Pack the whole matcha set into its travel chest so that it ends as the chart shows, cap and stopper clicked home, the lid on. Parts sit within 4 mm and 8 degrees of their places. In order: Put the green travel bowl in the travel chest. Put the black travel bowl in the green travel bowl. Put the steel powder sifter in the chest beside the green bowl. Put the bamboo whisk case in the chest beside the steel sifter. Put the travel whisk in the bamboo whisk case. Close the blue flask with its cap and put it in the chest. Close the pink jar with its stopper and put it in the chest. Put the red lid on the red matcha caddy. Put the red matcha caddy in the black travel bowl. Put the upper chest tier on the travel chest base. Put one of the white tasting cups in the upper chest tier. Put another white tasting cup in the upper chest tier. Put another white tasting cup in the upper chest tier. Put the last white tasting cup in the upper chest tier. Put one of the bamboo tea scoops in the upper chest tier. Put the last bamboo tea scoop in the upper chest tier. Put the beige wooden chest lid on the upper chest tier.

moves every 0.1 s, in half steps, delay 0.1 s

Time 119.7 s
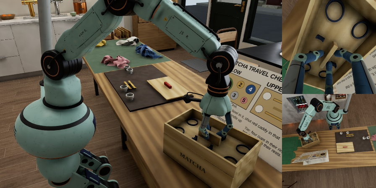C528 R554611392501600500575500566033t500475646i521513646m479513646e484511429

R500464500t500499500
R500478500
hold
hold
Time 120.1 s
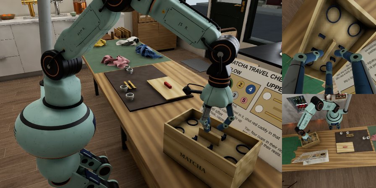C528 R554606392501600500575500566034t500474646i521513646m479513646e483510430

hold
R492486512t500488500i511506500m489506500
R483472528500498500500t500483500i516509500m484509500
R465474555498496502500
R450484580497494505500
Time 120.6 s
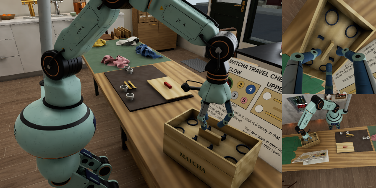C528 R550602399500600499574500567064t500459646i534520646m466520646e479504435

R440494594497492505500m497502500
R435502599498492502500
R434508604498492502500
R433510602499492504500
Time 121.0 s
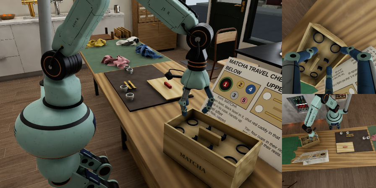C528 R537602417499600497571503571070t500457646i537522646m463521646e467493447

R433510602499492506500
R435510601499490504500
R435510601499490504500
R436510603499492504500
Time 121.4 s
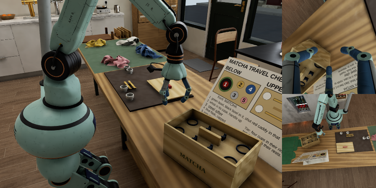C528 R523604440497600495566506575070t500457646i537522646m463522646e456487456

R436510603499492504500
R435510601499492504500
R433510602499492504500
R434510604498492502500
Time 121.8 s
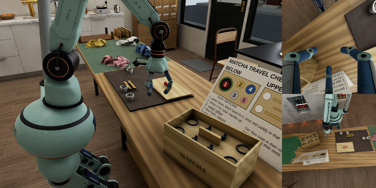C528 R508607462495600492561510579070t500457646i537522646m463522646e448484462

R436510603499492504500
R436510603499492504500
R436514603499492504500
R436518603499492504500
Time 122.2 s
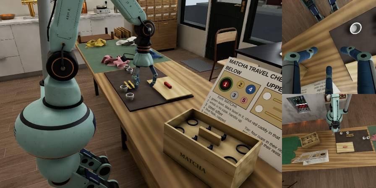C528 R493609485494599489555513582070t500457646i537522646m463522646e444483467

R441528598499492504500
R447542587499494504500
R467562555500496502500
R488574523
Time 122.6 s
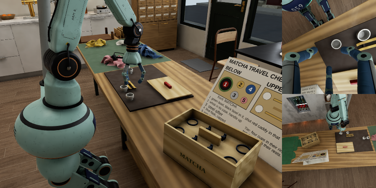C528 R480616504493599486550516585070t500457646i537522646m463522646e448487477

R499568504
R500548500
R500526500
hold
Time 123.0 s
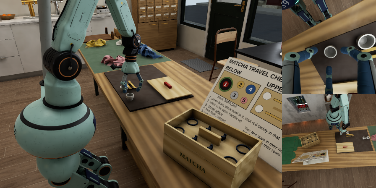C528 R479629505492599486550516585070t500457646i537522646m463522646e455492483

hold
hold
R500516500t500512500i490494500m510494500
R500532500
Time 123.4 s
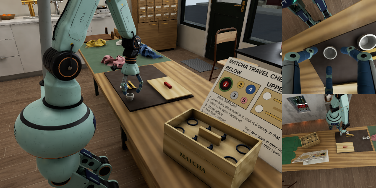C528 R479631505492599486550516585066t500460646i536521646m465521646e456492484

R500534500500500498500t500512500i490494500m510494500
R500530500t500505500i491495500m509495500
R498518500t500505500i496498500m504498500
Rt500504500i496498500m504498500
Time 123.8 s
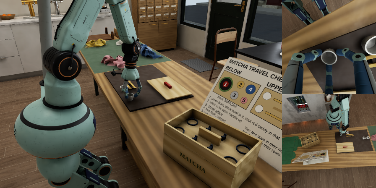C528 R479637505493599486550515585042t500471647i525514646m475514647e460496487

R500500500t500504499i495497498m506497498
Rt500513495i484490493m517490492
Rt500520490i474485486m526485485
Rm525485486
Rt500518492i475487487m524486487
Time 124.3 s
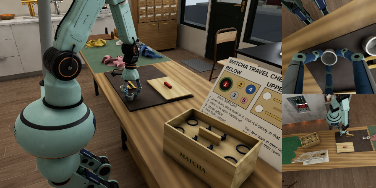C528 R479637505493599486550515585037t500474646i524513646m477514646e460496487

R500498500t500518492i474486486m525485486
R500484500t500519492i473485485m526485486
R500468500m527485485
R500454500
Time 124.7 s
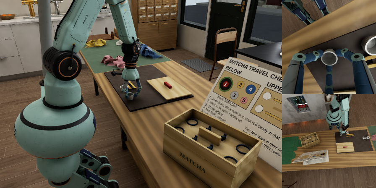C528 R479635505493599486550515585037t500474645i524513646m477514646e458494485

R500448500
R500456500
R500468500
R500484502i472486485m526485486
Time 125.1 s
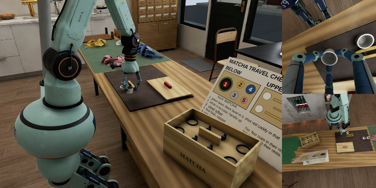C528 R479624505493599487550515585037t500474645i524513646m477514646e451489480

hold
R500500500
hold
hold
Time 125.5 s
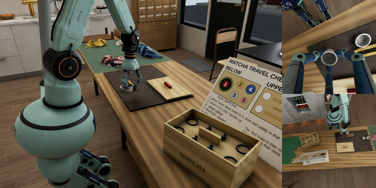C528 R479624505493599486550515585037t500474645i524514646m477514646e451488479

hold
R502476500
R504450497t500518492i473487485m526485486
R509432482500498500500
R521428461
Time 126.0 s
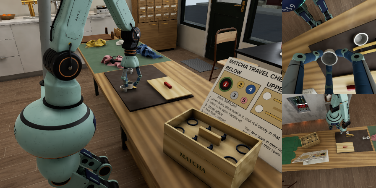C528 R480616505493599487550515585037t500474645i523514646m477514646e445485473

R540444432500496500500
R556466406500494502500
R562480393498492502500
R563486391498492500500
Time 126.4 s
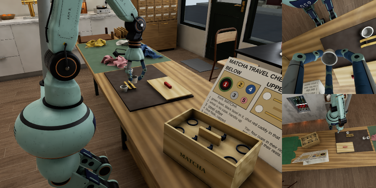C528 R491605485493599487546514588037t500474645i523514646m476513646e441482465

R563490391498492498500t500519492i473486485m527486485
R563492389498492498500
R565492388498492498500
R565492390496492499500
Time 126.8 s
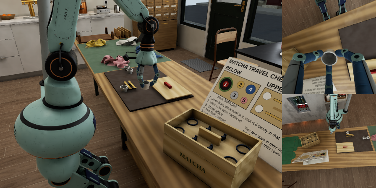C528 R504603464494599488542514590037t500474645i523514646m477514646e445483461

R565492388496492499500
R565492388498492500500
R565492388498492500500
R565492388498492498500
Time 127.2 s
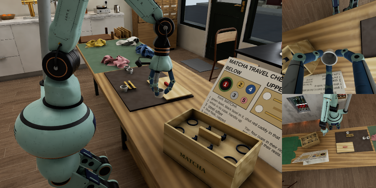C528 R518601440494599487536514592037t500474645i523514646m477514646e455486456

R565492390498492498500
R563492391498492498500t500518492m527487485
R565494388498492498500
R566494386498492500500
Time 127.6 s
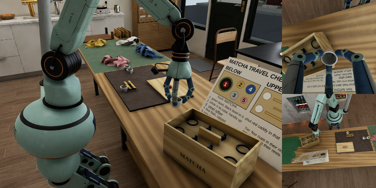C528 R532598416496599487531514594037t500474645i523514646m477514646e466492447

R567494388498492500500
R565494390498492498500
R565494388498492498500
R565498388498492498500
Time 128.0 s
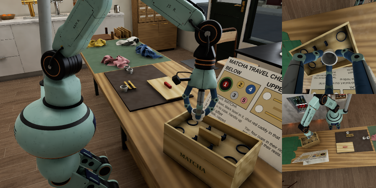C528 R549596389496599486524514596037t500474645i523514646m477514646e478504434

R565508388498492498500
R560520397498492498500
R542546429
R522570463498498498500i472487484m528487485
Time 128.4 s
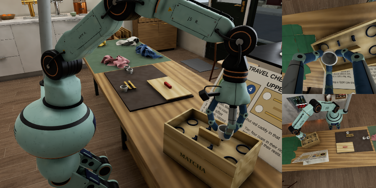C528 R561601368497599486519515597037t500474645i523514646m477514646e489522420

R510570488
R504554497
R500528500
hold
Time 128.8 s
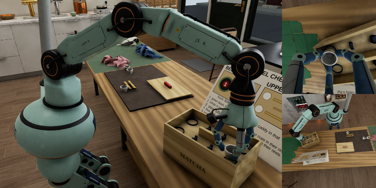C528 R562612366497599485519515597037t500474645i523514646m477514646e491527418

R500502502
hold
hold
hold
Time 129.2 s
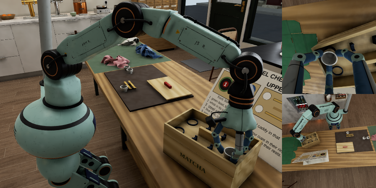C528 R562612366498599485519516597037t500474645i523514646m477514646e491527419

R500510500
R500518498
R500514498
hold
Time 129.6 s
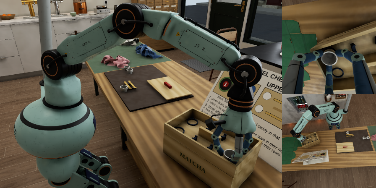C528 R562615366497599485519515597037t500474645i523514646m477514646e492528418

hold
Rt500514495i478490490m522490490
Rt500505498i492497497m508496497
Rt500499500i501500500m499500500
Rt500497500i502501500m497501500
Rt500496500i503502500m497502500
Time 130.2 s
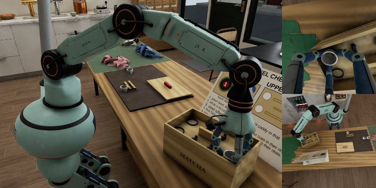C528 R562615366498599485519516597043t500472646i526515646m474515646e491528418

hold
Rt500497500
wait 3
Rt500497501
R502498502
R503494504
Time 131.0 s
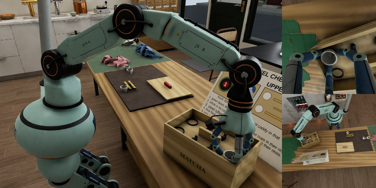C528 R562615366498599485519516597047t500470645i528516646m473517646e492528418

R500484502
R500474500t500498500
R500472500t500499500i501500500m499500500
R500476500m498500500
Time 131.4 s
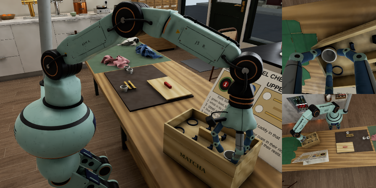C528 R562610367498599485519516597049t500467646i528517646m473517646e491526419

R500488500i502500500
R500496500
Ri501501500
Rt500499500
R498496502t500493500i506504500m494504500
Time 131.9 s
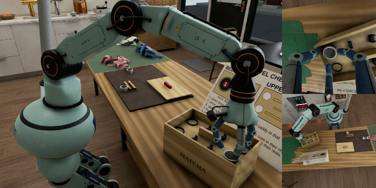C528 R562608367498599485519516597051t500467646i529517646m471517646e490525419

R496480509t500490500i508504500m492505500
R488462523500502500500
R469464554500508500500
R453478586500512500500
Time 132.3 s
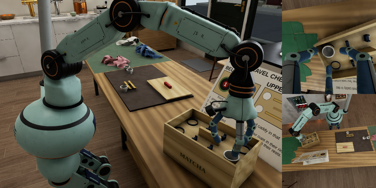C528 R558602373497599485521515596069t500457646i537521646m464521646e487517424

R442490606500514502500
R438498615500514502500
R436502616500514502500
R434506616502514502500
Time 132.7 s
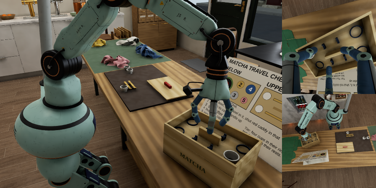C528 R547601394496599484530516594069t500457646i537521646m463521646e476501439

R436508616502516502500
R438506615502516502500
R436506618502514502500
R434508616500514502500
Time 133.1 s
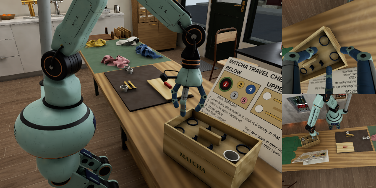C528 R532602419494599486541515590069t500457646i537521646m463521646e465491450

R436508616500516502500
R440506615502516502500
R438506615502514502500
R438508613502514502500
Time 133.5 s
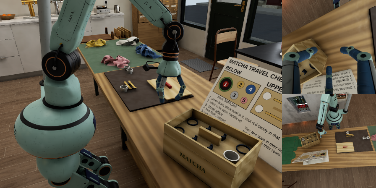C528 R516604447493599486552516584069t500457646i537521646m463521646e454486459

R438508615502516500500
R438508615502516500500
R438508615502514502500
R438508617502514502500
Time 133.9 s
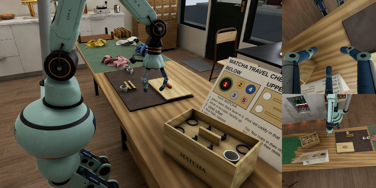C528 R504606469492599487560516578069t500457646i537521646m463521646e447484464

R438506617502516502500
R440506615502516502500
R438508617504514501500
R438508617504514501500
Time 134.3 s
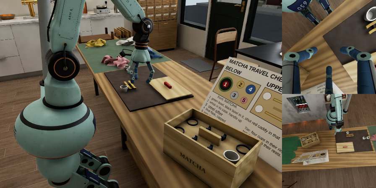C528 R489607495491599488569516571069t500457646i537521646m463521646e444484469

R438510615502516502500
R438514615502516502500
R443526612502514502500
R449540601502512502500
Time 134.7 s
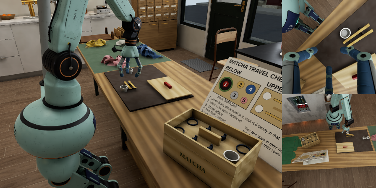C528 R474611523489599489577515562069t500457646i537521646m463521646e446486480

R467562563502508502500
R487580527
R499574506
R500554500502500502500
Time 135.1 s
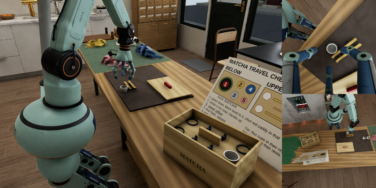C528 R469624531488599490579516559070t500457646i537521646m463521646e452494492

R500530500
hold
R500500500
hold
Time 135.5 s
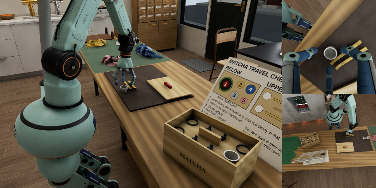C528 R469630531488599490579516559070t500457646i537521646m463521646e453496494

R500502500t500505500i495498500m505497500
R502516502t500511500i490495500m510494500
R502530502t500511500i490494500m510494500
R500534502502500498500t500511500i490494500m510494500
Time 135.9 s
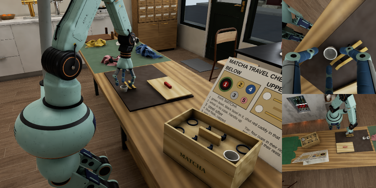C528 R469632531488599490579516559056t500464646i531518646m469518646e455497496

R500530500t500501500i498499500m502499500
R500518500t500509498i488493496m512493496
R500506500500500500500t500504500i496498500m503498500
Rt500500501i501501501m499501501
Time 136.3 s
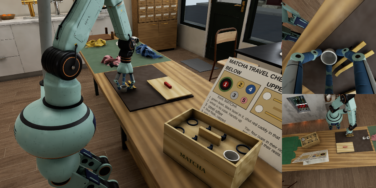C528 R469637531489599491579515560041t500471646i525514646m476514646e456500498

Rt500506498i490495497m510495497
Rt500516493i479488489m522488489
Rt500522490i471484483m529483483
Rm528484484
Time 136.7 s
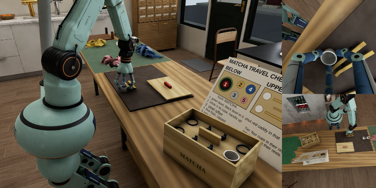C528 R469637531489599491579515560037t500473645i523513645m477513646e456500498

R500498500i473485484
R500484500i473485485m527485484
R500468500
R500454500
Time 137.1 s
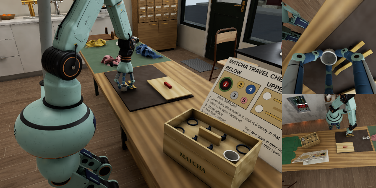C528 R469634531489599491579514560037t500473645i523513645m477513646e455497496

R500448500
R500454500
R500466500
R502484500
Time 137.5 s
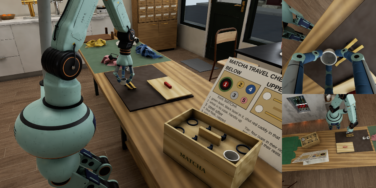C528 R469624531489599491579514560037t500473645i523513645m477513646e451493491

hold
R500500500i473486485m528486484
hold
R500498498
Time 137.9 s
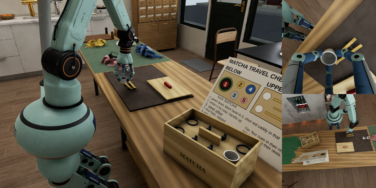C528 R469623531489599491579514560037t500473645i523513645m477513646e451492490

R506484487500502500500
R515468471500504500500
R528462442500508500500
R539464415500512500500
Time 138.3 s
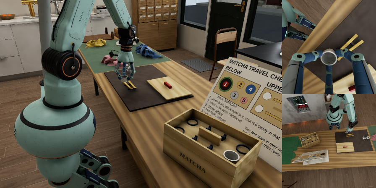C528 R473618524488599492581514557037t500473645i523513645m477513646e449489483

R546470398498514500500
R549474389498516500500
R551478389498516500500
R553478389498516500500
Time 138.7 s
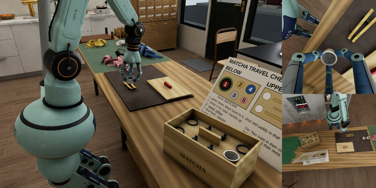C528 R484612501487599494587515547037t500473645i523513645m477513646e446484471

R552480387498516500500
R552482387498516498500
R552480387496516499500
R552480387496514501500
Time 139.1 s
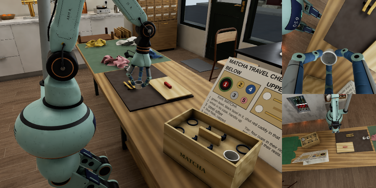C528 R497607473486599496593515535037t500473645i523513645m477513646e446483464

R552480387498514500500
R554480386498516498500
R554480386498516498500
R552482387496516501500
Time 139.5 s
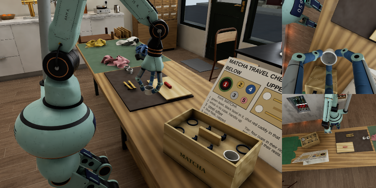C528 R507603452485599498596515525037t500473645i523513645m477513646e450484458

R552482387496516501500
R554482384498516500500i472487485m528486484
R554482384498516500500
R554486384498516498500
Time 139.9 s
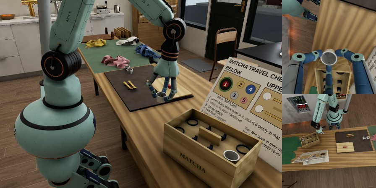C528 R520598424484599499598515511037t500473645i523514645m477513646e460489450

R555494388498516498500
R551508393498514500500
R535538426498510500500
R518564464
